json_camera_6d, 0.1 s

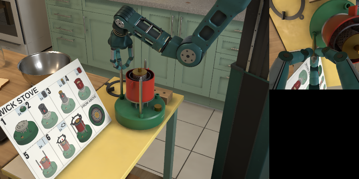R -57 -99 1275, 0 85 53, 33 50 -80, 5, tips 0 -11 152, 9 5 152, -9 5 152. Base. Camera 817, -1 -85 -53
{"arm": {"position": [-0.057, -0.099, 1.275], "rotation": [0.943, -0.177, 0.281, 0.332, 0.504, -0.797], "gripper": 0.005, "thumb": [0.000, -0.011, 0.152], "index": [0.009, 0.005, 0.152], "middle": [-0.009, 0.005, 0.152]}, "base": [0.000, 0.000, 0.000]}

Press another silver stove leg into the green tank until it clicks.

{"arm": {"position": [-0.057, -0.100, 1.274], "rotation": [0.943, -0.180, 0.279, 0.332, 0.500, -0.800], "gripper": 0.014, "thumb": [0.000, 0.008, 0.140], "index": [-0.015, -0.009, 0.133], "middle": [0.016, -0.009, 0.133]}, "base": [0.000, 0.000, 0.000]}
